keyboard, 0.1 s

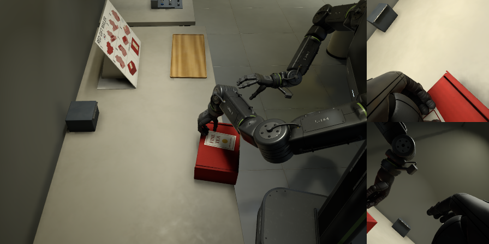R 267 842 992, -77 62 -14, -61 -79 -11, 81, tips 12 -11 103, 18 86 105, 3 90 105, -10 90 102, -23 85 87. L 114 898 830, 30 95 -7, 93 -31 -22, 16, tips 13 -25 104, 18 -53 105, 3 -54 105, -10 -54 102, -23 -56 92. Base. Camera 991, 1 72 70, 100 -1 0

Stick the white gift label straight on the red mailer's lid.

L> d13 f3
